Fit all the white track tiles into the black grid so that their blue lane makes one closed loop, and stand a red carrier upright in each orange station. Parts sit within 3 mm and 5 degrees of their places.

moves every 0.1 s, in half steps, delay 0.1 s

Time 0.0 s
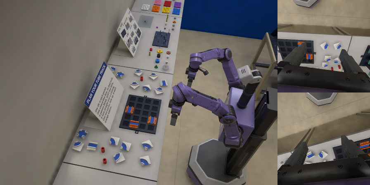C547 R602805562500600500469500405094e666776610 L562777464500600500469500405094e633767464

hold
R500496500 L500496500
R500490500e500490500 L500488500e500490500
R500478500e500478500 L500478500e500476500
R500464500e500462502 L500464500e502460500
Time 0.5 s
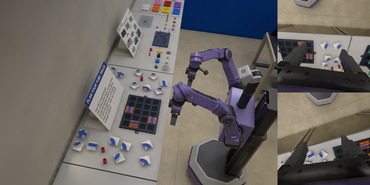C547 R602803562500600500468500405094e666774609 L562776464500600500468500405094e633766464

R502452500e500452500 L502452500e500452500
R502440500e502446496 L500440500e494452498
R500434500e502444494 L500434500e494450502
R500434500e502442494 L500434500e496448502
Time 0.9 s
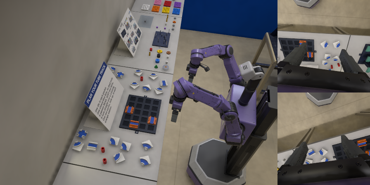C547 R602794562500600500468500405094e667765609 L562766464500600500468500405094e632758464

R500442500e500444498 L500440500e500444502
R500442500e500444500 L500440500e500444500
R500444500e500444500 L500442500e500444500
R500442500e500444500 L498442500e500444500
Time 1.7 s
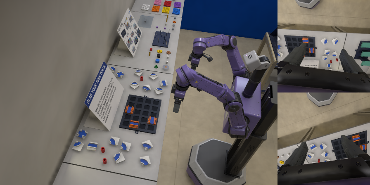C547 R602773562500600500468500405094e667745609 L562746464499600500468500405094e632738464

R502444500e500444500 L500442500e500444500
R500444500e500444500 L500444500e500444500
R500442500e500444500 L500442500e500444500
R500442500e500444500 L500442500e500444500
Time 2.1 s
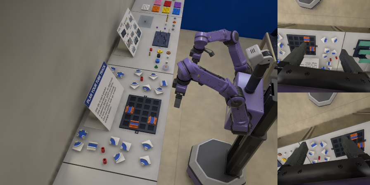C547 R602764562500600500468500405094e667736609 L562736464500600500468500405094e632728464

R500442500e502444500 L500442500e500444500
R500446500e500444502 L500444500e500444498
R500454502e500448506 L500452500e506442498
R500466500e498458506 L500466500e508452500
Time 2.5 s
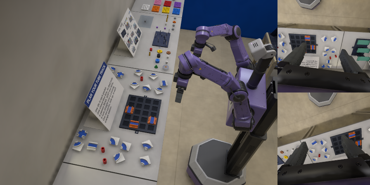C547 R602754562500600500468500405094e667726609 L562727464500600500469500405094e632718464

R500480500e500474504 L500480502e506470500
Re500490502 Le502488500
hold
R500498500
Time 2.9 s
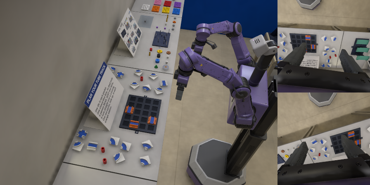C547 R602752562500600500469500405094e666723610 L562724465500600500469500405094e633714464

hold
hold
B502500504
B506500516
B513500533
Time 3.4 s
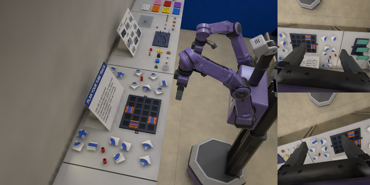C547 R602752562500600500469500405094e664723609 L562724464500600500469500405094e633714463

L496502496 B520501549
L494502492 B525501562
R494502494 B528502570
R498500496 B529502573
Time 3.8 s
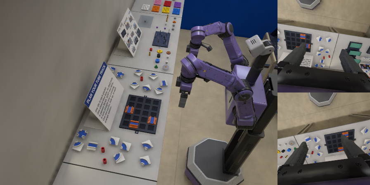C547 R588752550500600500483500401094e641723605 L563724447500600500483500401094e634714456

L504498498 B529502572
B526502564
B521501553
L501500502 B515501537
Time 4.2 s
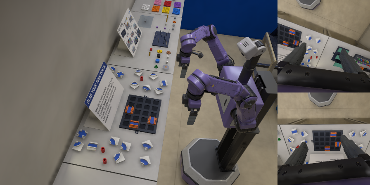C547 R573752529500600500503500400094e615723595 L569724423500600500503500400094e636714447

L503498505 B508500520
R504498506 B508500501
L502496507 B517500480
B532499461
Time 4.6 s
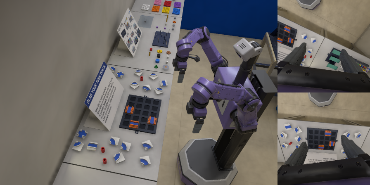C547 R569751525500600500507500400094e610723594 L570724419500600500507500400094e633714446

R487504506 L483504507 B546498445
L477508506 B554497436
B555497436
B549498442
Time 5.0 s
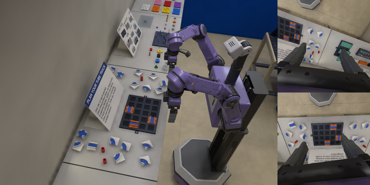C547 R551752542500600500491500400094e603723604 L534725437500600500491500400094e600714455

B538499456
B522499473
R511496493
L511498491
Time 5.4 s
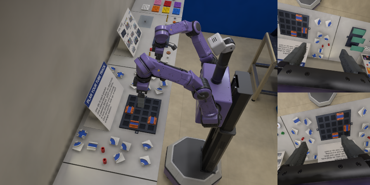C547 R540752556500600500480500402094e600723610 L512725454500600500480500402094e584714461

R506496492
hold
hold
R496502504
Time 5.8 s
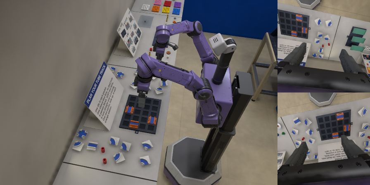C547 R542751554500600500481500402094e599723609 L515724452500600500481500402094e585714461

hold
hold
hold
hold
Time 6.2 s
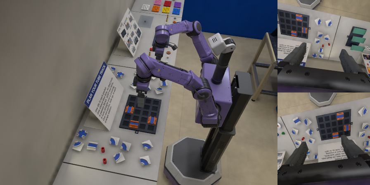C547 R542752554500600500481500402094e599723609 L514724452500600500481500402094e585714461

hold
E498502
E486518
E465543
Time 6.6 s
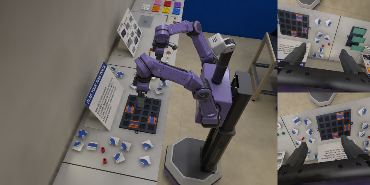C547 R541752554500600500481500402094e599723609 L514724452500600500481500402094e585714461

E447567
E442573
E455556
hold
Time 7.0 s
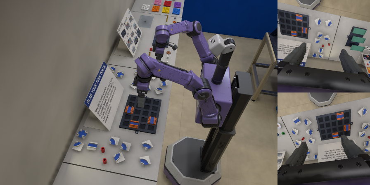C547 R542752554500600500481500402094e599723609 L514724452500600500481500402094e585714461

hold
hold
hold
hold
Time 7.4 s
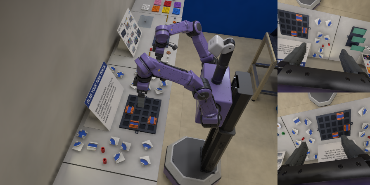C547 R542752554500600500481500402094e599723609 L514724452500600500481500402094e585714461

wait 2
R500500500
R495502503500502502500
R489504506501506506500
R480508510502512512500
R472510514503516516500e506500509
R463512518502520522500e508500511
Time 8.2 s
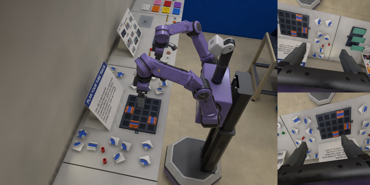C547 R539753555496600501477500403094e599723610 L514724452500600500481500402094e585714461

R455512521501522526500e509500515
R448514525500526531500e510502518
R442514526499530535500e510502520
R436512525493532538500e511504522
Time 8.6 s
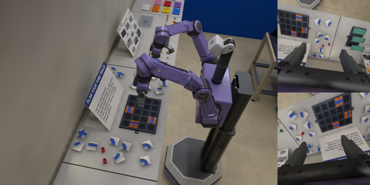C547 R531755559481598503464496407094e601723613 L514724452500600500481500402094e585714461

R431510522490534543500e513504526
R430508518482534544500e514506528
R429504512477534547500e516506529
R430500508469534549500e516508531
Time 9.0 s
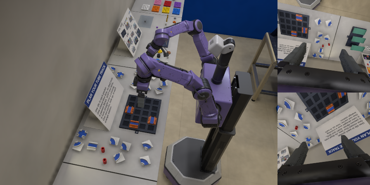C547 R520757563459591503449480417094e603724617 L514724452500600500481500402094e585714461

R435496499461532549500e519508533
R439494492452528548500e519510535
R446488484446522547500e521512537
R453482477440516547500e522512538
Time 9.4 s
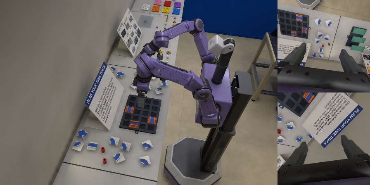C547 R508756562435575494445447436094e606726623 L514724452500600500481500402094e585714461

R462472471433510544500e524514538
R471462467429502543500e524516540
R483452467431490542500e527518542
R497444466435478543500e527520542
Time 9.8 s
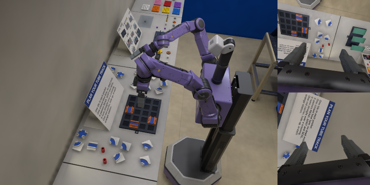C547 R501752558417550474460415466094e610728629 L514724452500600500481500402094e585714461

R513442465443464542500e529522541
R535448462455452540500e529526541
R558466464472442532500
R581494466489434525500e528528539
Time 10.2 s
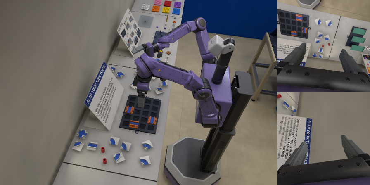C547 R504742552418516446487401491094e615732635 L514724452500600500481500402094e585714461

R598530470505430513500e526530540
R611570482518428500500e524532538
R616610500534430487500e525528532
R616640522546438477500e526528529
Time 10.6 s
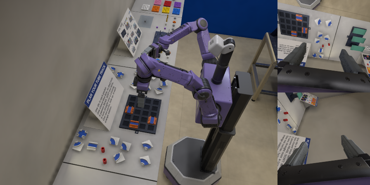C547 R521748547445513418498401485094e620737642 L514724452500600500481500402094e585714461

R613660547559446468500e523526526
R604672573566458464500e523526524
R593672598574470461500e521526522
R580666617576480463500e520524520
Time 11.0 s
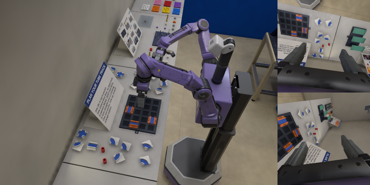C547 R539774555476548416491412453094e624742647 L514724452500600500481500402094e585714461

R567652632579490464500e516522517
R555634642579498468500e515520515
R545614644577504475500e513518512
R536592642571508480500e512516510
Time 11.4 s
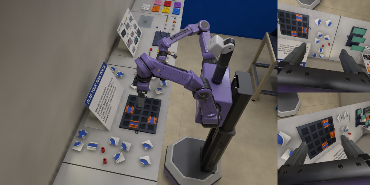C547 R551800577493583444479444420094e627747650 L514724452500600500481500402094e585714461

R528574633566512485500e510514508
R520556622561512488500e507512507
R515542607553512492500e505510505
R510528590544510495500e505508505
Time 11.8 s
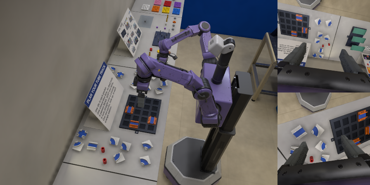C547 R556812600499598479470479407094e629749652 L514724452500600500481500402094e585714461

R506518570535510499500e505506503
R504512550524508499500e505504503
R502506532516504499500
hold
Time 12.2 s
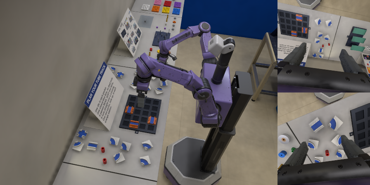C547 R557816611500600497464498407094e630751653 L514724452500600500481500402094e585714461

hold
hold
hold
hold
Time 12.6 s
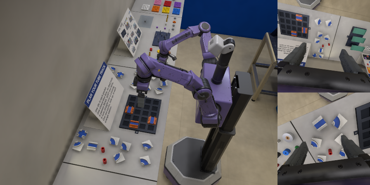C547 R557816612500600500464500407094e630750652 L514724452500600500481500402094e585714461

L500502502
L495516505501496496500
L486538513504492491500
L476568525509484484500e482508491
L469600539512478477500e477512486
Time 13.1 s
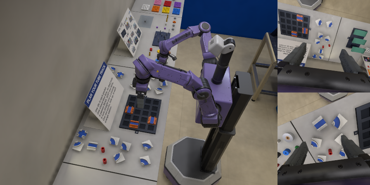C547 R557816613500600500464500407094e630750652 L512730454504600502485503401094e583715461

L467630551513472471500e470516481
L470658563509466466500e462522483
L478682576507464464500e459526480
L490694585511470465500e459528469
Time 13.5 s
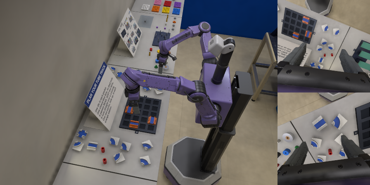C547 R557816612500600500464500407094e630750652 L507755464522597511505510401094e577718458

L508686590531488473500e471530447
L527662595558508486500e485530415
L543636583571522498500e498538388
L554616534551522502500e504548375
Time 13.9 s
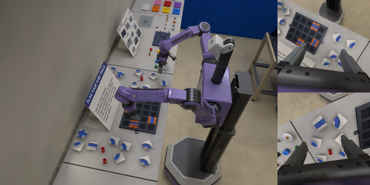C547 R557816613501600500464500407094e630750652 L510785480534588534508534406094e573723446

L552604473513518502500e508558376
L543594426480514504500e510564386
L527586409467510509500e512568398
L512576408464508515500e516572407
